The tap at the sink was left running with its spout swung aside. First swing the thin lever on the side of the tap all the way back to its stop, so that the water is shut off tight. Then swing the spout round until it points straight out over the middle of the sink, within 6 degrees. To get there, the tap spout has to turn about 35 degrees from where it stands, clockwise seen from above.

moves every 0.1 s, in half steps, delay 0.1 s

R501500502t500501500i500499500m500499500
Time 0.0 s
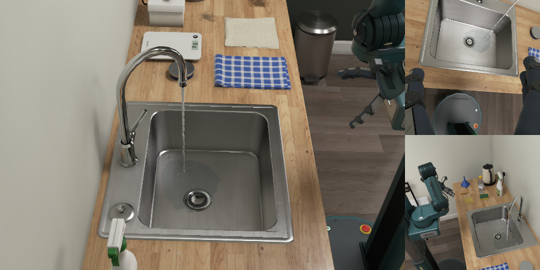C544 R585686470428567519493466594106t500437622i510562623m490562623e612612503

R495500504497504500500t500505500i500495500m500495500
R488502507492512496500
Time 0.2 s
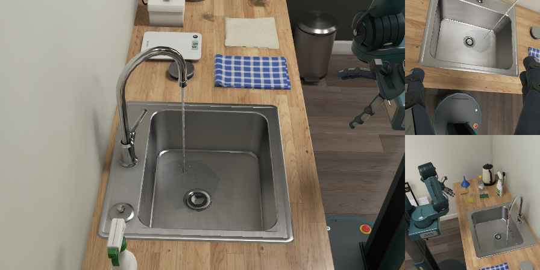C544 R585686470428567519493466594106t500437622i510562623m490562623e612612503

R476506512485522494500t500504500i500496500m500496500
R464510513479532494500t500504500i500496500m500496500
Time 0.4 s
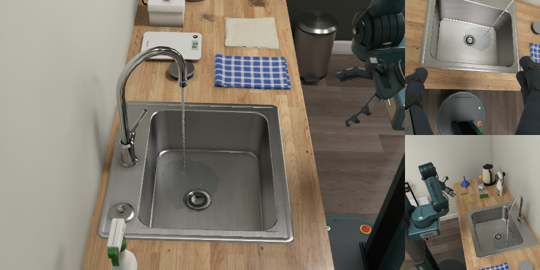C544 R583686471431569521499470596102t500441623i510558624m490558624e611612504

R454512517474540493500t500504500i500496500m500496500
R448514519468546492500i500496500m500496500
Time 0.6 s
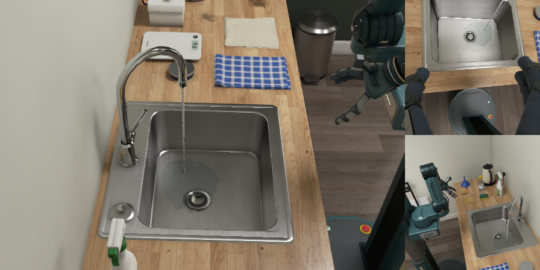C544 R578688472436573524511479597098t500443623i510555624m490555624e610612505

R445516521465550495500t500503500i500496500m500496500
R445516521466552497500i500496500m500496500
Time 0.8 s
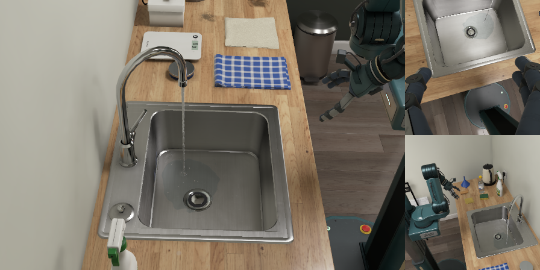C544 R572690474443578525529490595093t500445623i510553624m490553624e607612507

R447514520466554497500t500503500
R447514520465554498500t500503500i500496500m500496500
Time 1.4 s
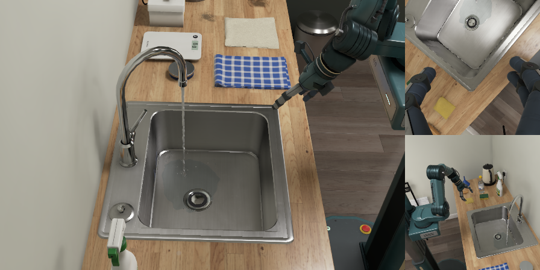C544 R553696480461589523579520557082t500451623i510547624m490547624e599613510

R448514522468554505500t500503500i500496500m500496500
R450514520469554507500t500503500i500496500m500496500
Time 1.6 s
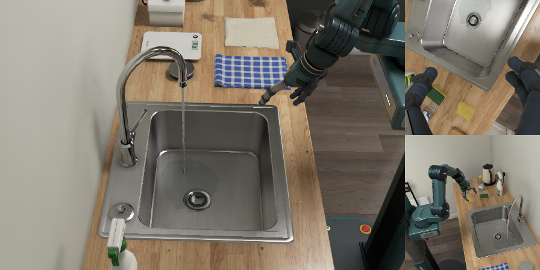C544 R547698482464591519589527536078t500452623i510545624m490545624e596614511

R450514520469554507500t500503500i500496500m500496500
R450516520469554507500t500503500i500496500m500496500
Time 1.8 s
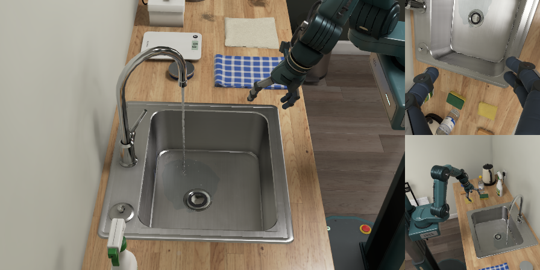C544 R540700485466593515594533507073t500454623i510542624m490542624e592616512

R450516520469554510500t500504500i500496500m500496500
R451514519470554511500i500496500m500496500
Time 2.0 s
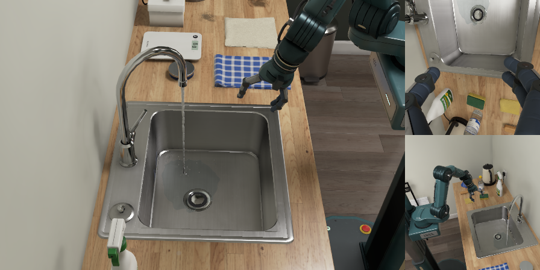C544 R535702486467593512593535489071t500455623i510541624m490541624e590617513

R452514521470554511500t500504500i500496500m500496500
R451516522470554511500i500496500m500496500
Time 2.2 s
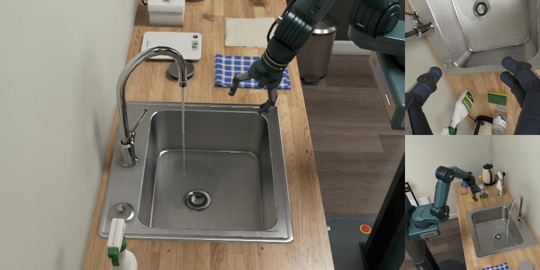C544 R529703488465593509587536466066t500458623i510538623m490538623e587618514

R451516522472554513500t500504500i500495500m500495500
R451514519471554516500
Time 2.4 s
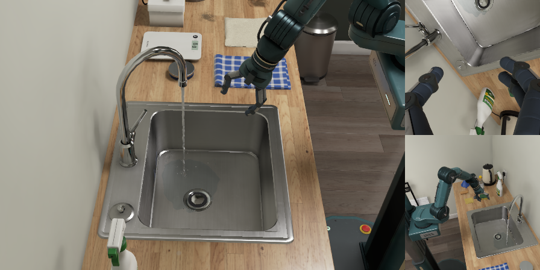C544 R523705490463593506576534444062t500459623i510536623m490536623e584619514

R454514517471552516500t500503500i500495500m500495500
R457514517474550516500t500503500i500495500m500495500
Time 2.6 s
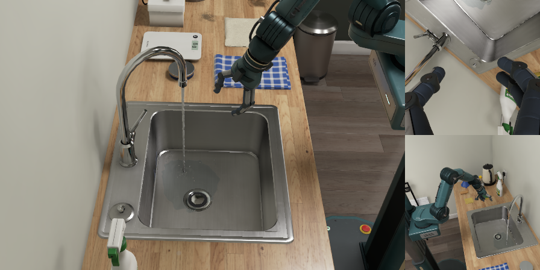C544 R518707492459591504560531427058t500461623i510534624m490534624e581621515

R460512517477546513500i500495500m500495500
R461512516477544513500t500504500i500495500m500495500e479524506
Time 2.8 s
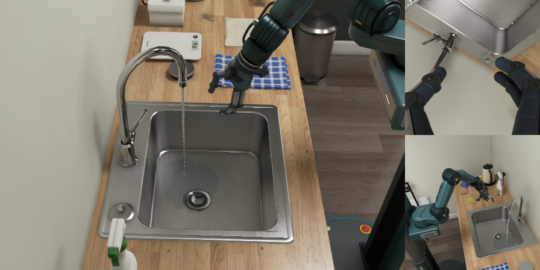C544 R513709493455589504544526414054t500463623i510531624m490531624e579623515

R464512516480542514500t500504500i500495500m500495500
R466510515481538515500t500504500i500494500m500494500
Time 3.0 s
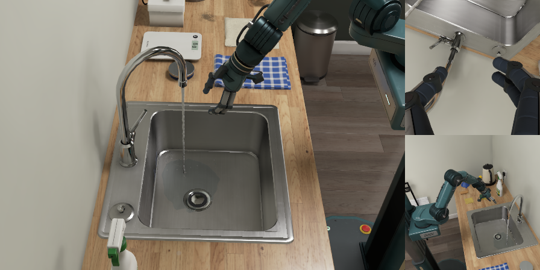C544 R508710495451587505528520406049t500465623i510528624m490528624e576625516

R467510514481536515500t500505500i500494500m500494500
R469510512481536515500t500505500i500494500m500494500
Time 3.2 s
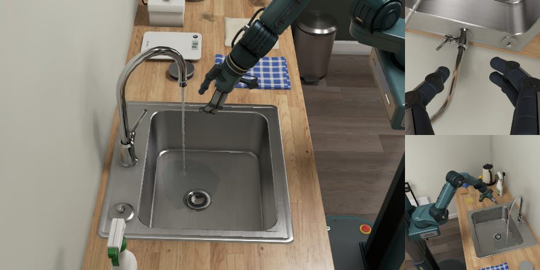C544 R504712496447585506513515402044t500467623i510525624m490525624e574628516

R470508511483534514500t500505500i500494500m500494500
R475506510487528513500t500506500i500494500m500494500
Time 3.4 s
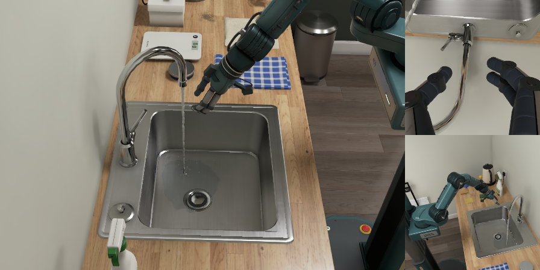C544 R500713498444582508499508400037t500470623i510522624m490522624e573631516

R482506510490522510500t500506500i500494500m500494500
R488504507491518508500t500506500i500494500m500494500
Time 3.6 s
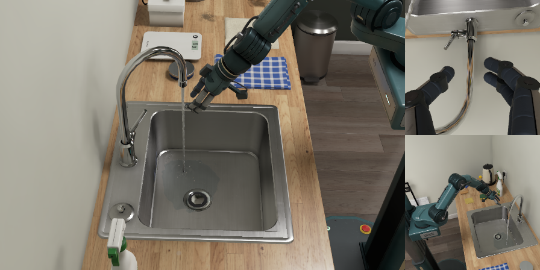C544 R497714498441580510489504401031t500473623i510519624m490519624e571633516

R492502506494512505500t500506500i500494500m500494500
Rt500506499i500494499m500494499
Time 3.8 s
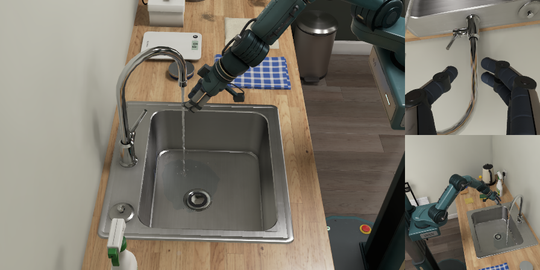C544 R495714499440579511482500402024t500477623i510515624m490515624e571635516

Rt500506499i500494499m500494499
Rt500506500i500494500m500494500
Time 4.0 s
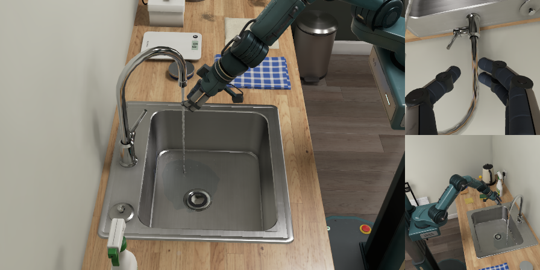C544 R495714499440579511481500402018t500480622i510512623m490512623e570636516

Rt500505500i500495500m500495500
Rt500505500i500495500m500495500
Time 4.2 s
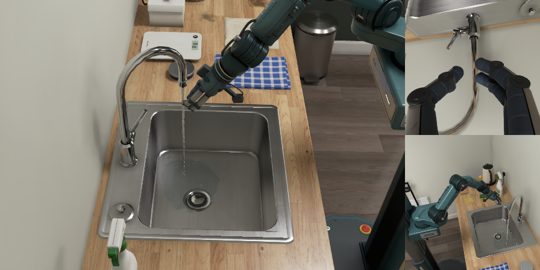C544 R495714499440579511482500402011t500483622i510509623m490509623e570636516

Rt500505500i500495500m500495500
R505496503t500505500i500496500m500496500
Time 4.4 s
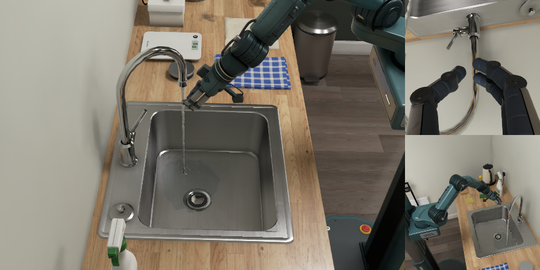C544 R495714499440579511482500402006t500486622i510506623m490506623e570636516

Rt500505500
R504498505t500505500
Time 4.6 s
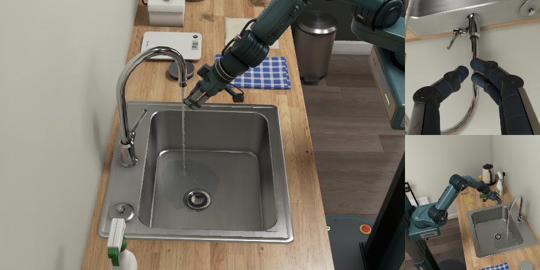C544 R495714499440579511482500402000t500489622i510504623m490504623e571635516

Rt500505500
Rt500505500
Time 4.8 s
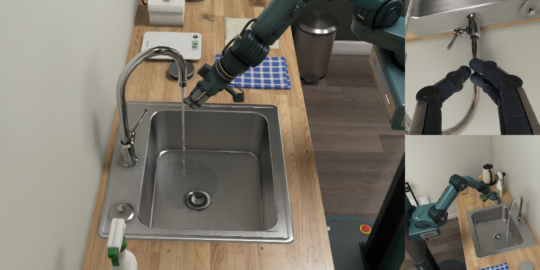C544 R495714500440579511482500402000t500492622i510503623m490503623e571635516

Rt500509496i500492497m500492497
R503506503t500519488i500484491m500484491e497512500
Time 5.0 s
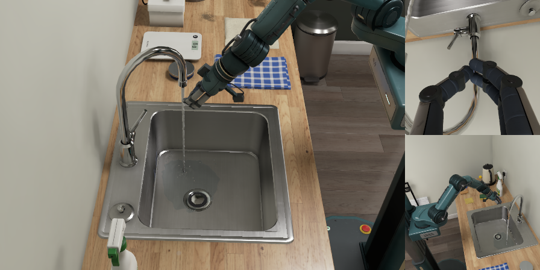C544 R495714500440579511482500402000t500494622i510503623m490503623e571635516

R503520503t500523483i500480488m500480488e500526500
R504534502t500519488i500485491m500485491e500538500
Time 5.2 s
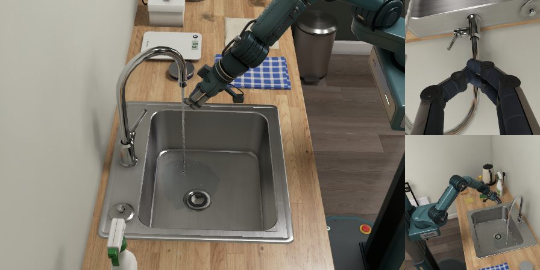C544 R495716500440579511481500402000t500498620i510500622m490500622e571636516

R503546500t500512493i500490495m500490495e497546497
R501554502t500502499i500499500m500499500e495552497
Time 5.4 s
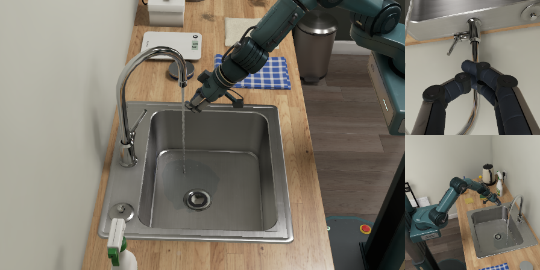C544 R495720500440579511481500402000t500503617i510495619m490495619e571640517

R501550502t500495503i500505503m500505503e496550498
R503540503t500493503i500507503m500507503e500544500
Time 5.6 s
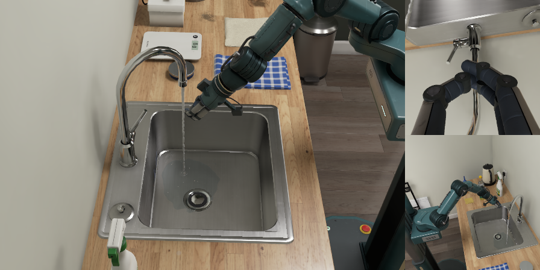C544 R495727500440579511482500402000t500502618i510495620m490495620e570646516

R504538502t500493502i500507503m500507503e500542500
R504538502t500494503i500506503m500506503e500542500
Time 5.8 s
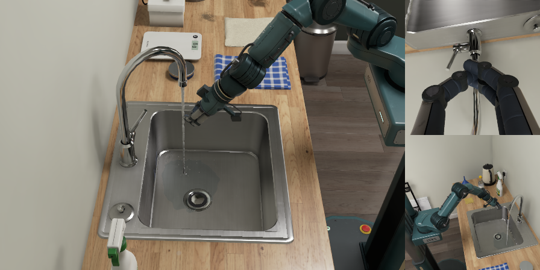C544 R495731500440579511482500402000t500500619i510498621m490498621e570651516

R503540503t500494502e499542498
R503540503t500495502i500505502m500505502e499542498
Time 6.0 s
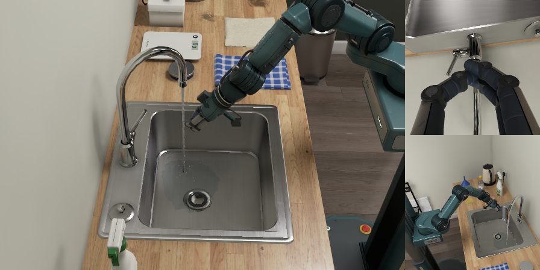C544 R495736500440579511482500402000t500500619i510498621m490498621e570656516

R503538500e500544500
R501532502t500495501e500538500
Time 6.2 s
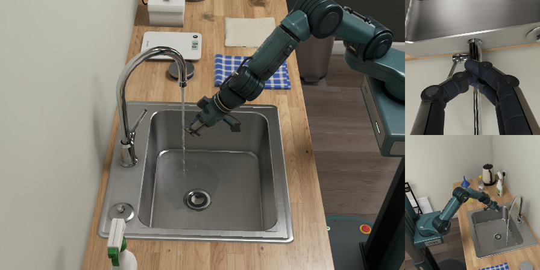C544 R495741500440579511482500402000t500500618i510498621m490498621e570660516

R503520503e500528500
R504508502
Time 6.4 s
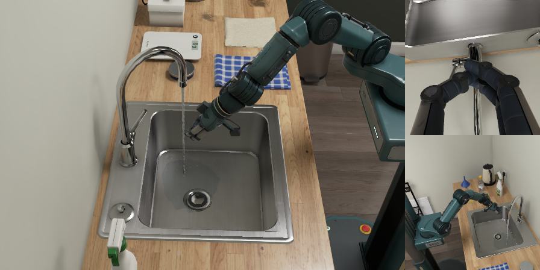C544 R495744500440579511482500402000t500500618i510498621m490498621e570665516

Rt500495502
hold
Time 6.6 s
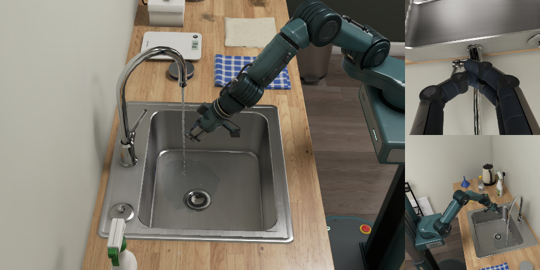C544 R496745500440579511482500402000t500500618i510498621m490498621e571666517

Rt500495502i500506503m500506503
hold
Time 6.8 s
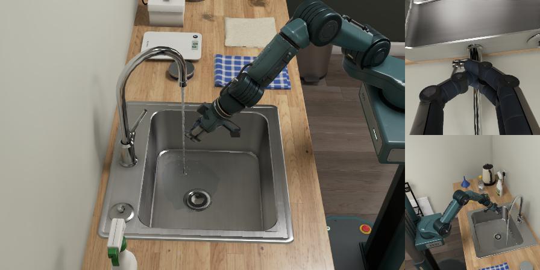C544 R496745500440579511482500402000t500500618i510498621m490498621e571666517

R499500506t500494502
R488506517501502504500i500506503m500506503
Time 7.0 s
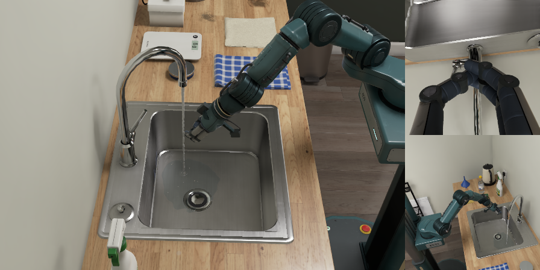C544 R495745500440579511482500402000t500500618i510498621m490498621e571666517

R474512534502506509500
R456518554503510513500t500494502i500507503m500507503
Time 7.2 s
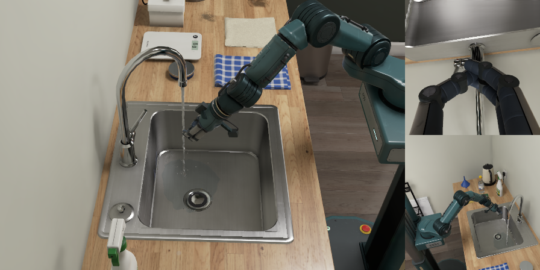C544 R493746502438578513480500402000t500499618i510498621m490498621e570667517

R443524567504514517500
R437528572505514519500t500494501
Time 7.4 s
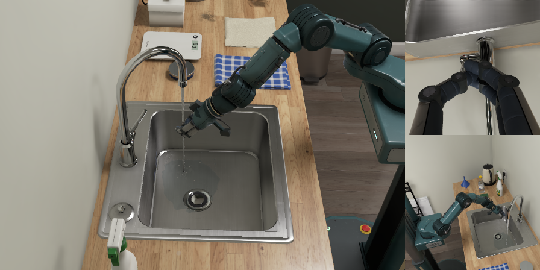C544 R487748508435574516476500403000t500499617i510498621m490498621e568671519

R433526570505510519500
R432516553504504517500t500493502i500508503m500508503
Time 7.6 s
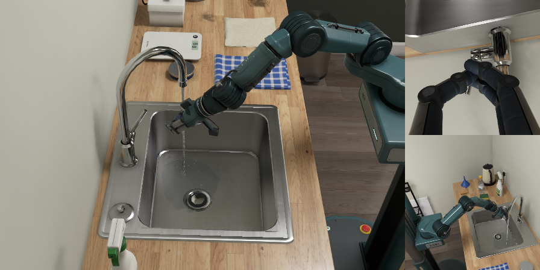C544 R480751516431569521471500404000t500499617i510498621m490498621e564678522

R435506535504498515500
R446498516504492512500t500494502
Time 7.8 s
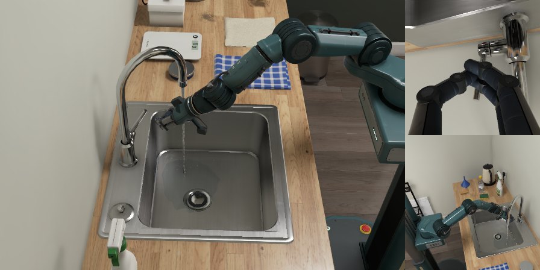C544 R470753522426564523471500404000t500498617i510499621m490498621e559687524

R457492507502490509500t500494502
R464486503501490507500i500503501
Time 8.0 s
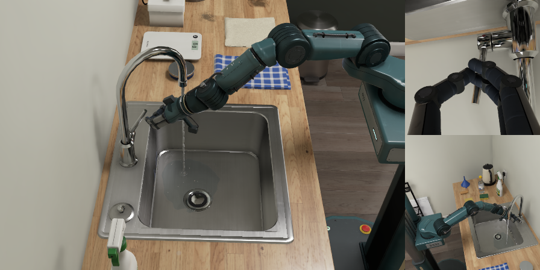C544 R466753522424562521473500404000t500494618i510504623m490503623e558688525

R467482504501492507500t500511494i500491495m500492496
R467482504501492507500t500522486i500481488m500483489
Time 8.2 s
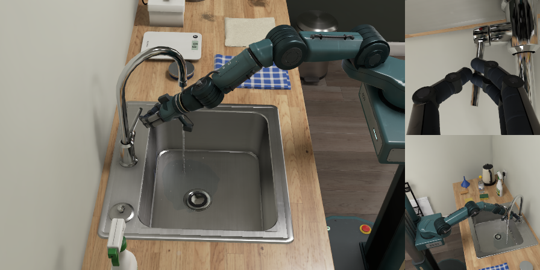C544 R462751523422560519477500403000t500493618i510505624m490503623e556690525

R468486502502492506500t500525482i500478485m500480486
R474490503501494504500t500517488i500484490m500486491
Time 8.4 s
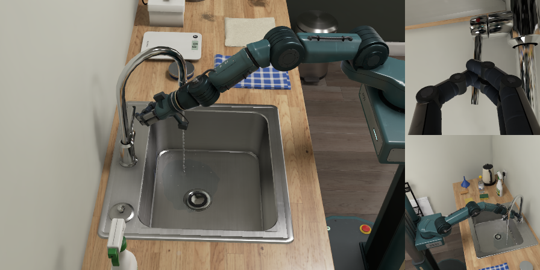C544 R459750523420558517480500402000t500500615i510499620m490498620e555691525

R480492504t500508495i500492496m500494497
R486496501500498503500t500483508i500512508m500514509
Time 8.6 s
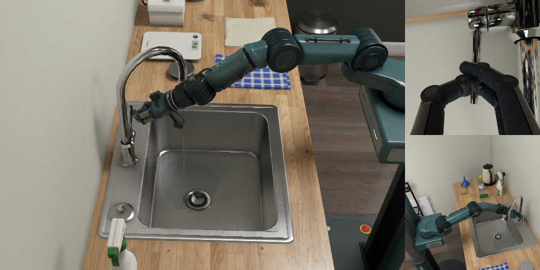C544 R456749523419557515481500402000t500505612i510493616m490492615e553692525

R491498502t500484508m500514509
R497498500i500512507
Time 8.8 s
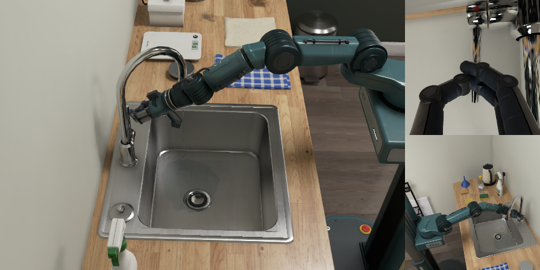C544 R454749523419556515482500402000t500502614i510494618m490493617e552693524

hold
Rt500490505m500514507
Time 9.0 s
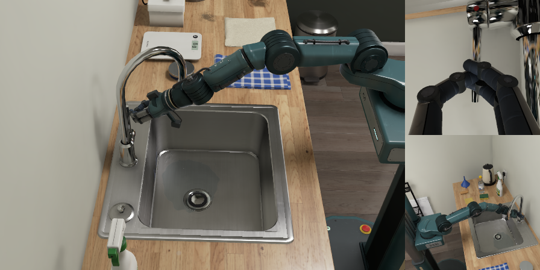C544 R454749523419556515482500402000t500500615i510497621m490493618e552693524

Ri500509504
R499496498499500498500t500485505i500517504m500524508
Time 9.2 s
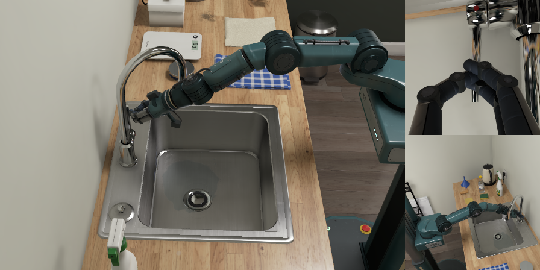C544 R454749523419556515482500402000t500500615i510497621m490493618e552693524

R511482491499498496500t500476505i500525504m500537508
R525466483498496491500t500467505i500527503m500546507
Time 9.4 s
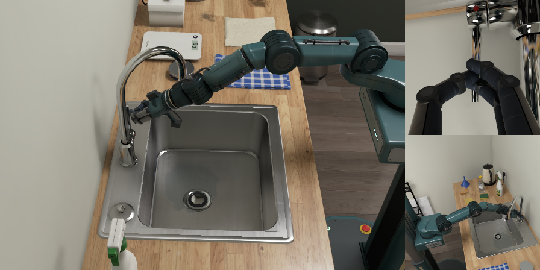C544 R455748523420558515482500402000t500495616i510509624m490495618e552691524

R541452472497494487500t500469503i500524500m500547506
R546446468499494486500t500483500m500534501
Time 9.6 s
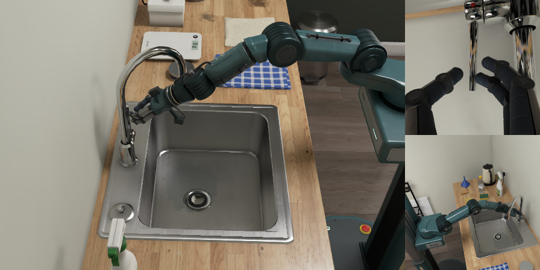C544 R457744521421560513484500401029t500477620i510520625m490519625e553687524

R547450472499494486500t500493500i500508499m500508499
R545454476497496487500t500499501m500497499
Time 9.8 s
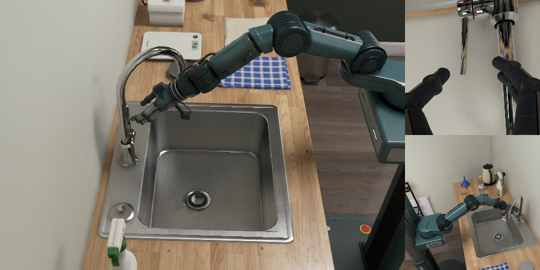C544 R462739517424564511486500401053t500466620i510530625m490538625e555678522

R540456480497496487500t500501501i500500499m500493500
R537460483498496488500t500502501
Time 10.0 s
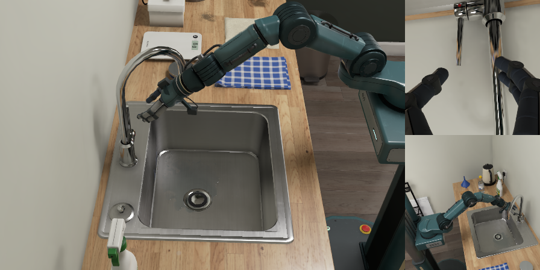C544 R468733514428569509488500401053t500466620i510531624m490535624e559668520

R539460481498496488500t500502501m500496500
R542454482500494487500
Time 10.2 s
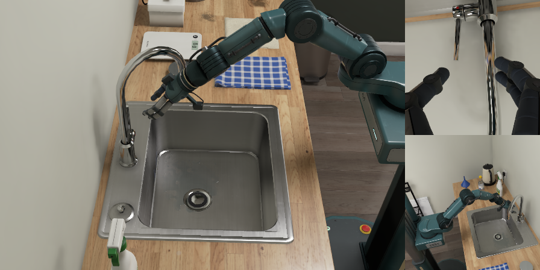C544 R471730512430571508489500401050t500467621i510531624m490533624e561665519

R545446482501492486500t500501501m500498499
R547440488503490485500i500499500
